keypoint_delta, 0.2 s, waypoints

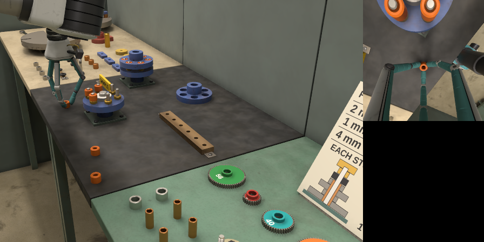R -358 506 1160, 0 100 0, -87 0 -48, 17, tips 0 -15 198, 13 8 198, -12 7 199. Base. Camera 524, 0 44 90, 100 -1 0

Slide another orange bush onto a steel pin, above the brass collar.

R500500500487500493513500507t500516494i478488491m522488490 B500500500
